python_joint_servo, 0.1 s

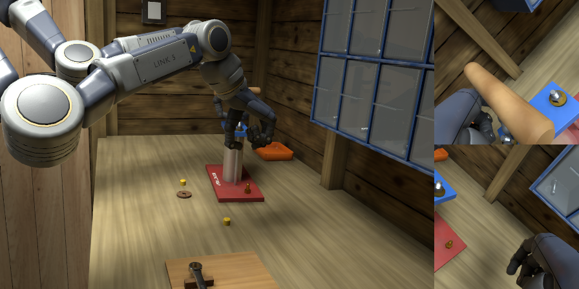R joints 22 55 -56 76 34 -73 21, 619 -94 154, -3 3 -100, 97 25 -2, 10, tips 17 29 107, 17 65 108, 6 43 74, -10 40 66, -21 39 59. L joints -36 61 66 74 -33 -72 -37, 642 159 160, 0 0 -100, -99 15 0, 1, tips 17 -34 106, 24 -56 108, 7 -44 69, -10 -41 61, -21 -40 56. Torso joints 622. Base. Camera 429 -817 377, 17 95 -27, 99 -16 5
right.servo_j([0.391, 0.955, -0.978, 1.326, 0.601, -1.282, 0.368])
right.gripper.move(0.010)
right.move_thumb(0.017, 0.029, 0.107)
right.move_index(0.017, 0.065, 0.108)
right.move_middle(0.006, 0.043, 0.074)
right.move_ring(-0.010, 0.040, 0.066)
right.move_little(-0.021, 0.039, 0.059)
left.servo_j([-0.635, 1.072, 1.145, 1.294, -0.581, -1.261, -0.645])
left.gripper.move(0.001)
left.move_thumb(0.017, -0.034, 0.106)
left.move_index(0.024, -0.056, 0.108)
left.move_middle(0.007, -0.044, 0.069)
left.move_ring(-0.010, -0.041, 0.061)
left.move_little(-0.021, -0.040, 0.056)
torso.move(0.622)
base.move(0.000, 0.000, 0.000)

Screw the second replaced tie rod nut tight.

right.servo_j([0.390, 0.956, -0.978, 1.324, 0.602, -1.282, 0.368])
right.move_middle(0.006, 0.043, 0.073)
right.move_little(-0.021, 0.039, 0.060)
left.servo_j([-0.622, 1.072, 1.143, 1.284, -0.565, -1.269, -0.674])
left.move_thumb(0.018, -0.033, 0.106)
left.move_index(0.019, -0.058, 0.108)
left.move_middle(0.007, -0.044, 0.070)
left.move_ring(-0.010, -0.041, 0.062)
left.move_little(-0.021, -0.040, 0.055)
